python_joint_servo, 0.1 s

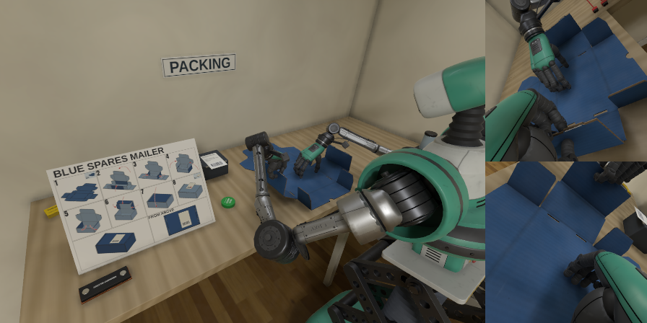R joints 52 26 -39 88 72 -81 -46, 524 -59 816, 1 0 -100, 11 99 1, 74, tips 15 1 124, 21 92 125, 4 88 124, -12 92 122, -28 93 108. L joints 45 43 -24 103 84 -87 -42, 491 164 894, 2 -6 -100, -21 98 -6, 0, tips 18 -34 106, 20 -49 107, 6 -45 63, -10 -43 56, -22 -42 51. Torso joints 206. Base. Camera -102 737 1456, 70 -48 -52, -55 -83 3
right.servo_j([0.901, 0.460, -0.688, 1.542, 1.259, -1.408, -0.811])
right.gripper.move(0.074)
right.move_thumb(0.015, 0.001, 0.124)
right.move_index(0.021, 0.092, 0.125)
right.move_middle(0.004, 0.088, 0.124)
right.move_ring(-0.012, 0.092, 0.122)
right.move_little(-0.028, 0.093, 0.108)
left.servo_j([0.784, 0.744, -0.418, 1.806, 1.468, -1.510, -0.742])
left.gripper.move(0.000)
left.move_thumb(0.018, -0.034, 0.106)
left.move_index(0.020, -0.049, 0.107)
left.move_middle(0.006, -0.045, 0.063)
left.move_ring(-0.010, -0.043, 0.056)
left.move_little(-0.022, -0.042, 0.051)
torso.move(0.206)
base.move(0.000, 0.000, 0.000)

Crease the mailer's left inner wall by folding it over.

right.servo_j([0.890, 0.453, -0.704, 1.513, 1.245, -1.397, -0.830])
right.gripper.move(0.071)
right.move_thumb(0.015, 0.005, 0.125)
right.move_index(0.021, 0.091, 0.126)
right.move_middle(0.004, 0.090, 0.125)
left.servo_j([0.968, 0.649, -0.590, 1.790, 1.325, -1.636, -0.574])
left.move_thumb(0.018, -0.036, 0.104)
left.move_index(0.021, -0.043, 0.104)
torso.move(0.205)
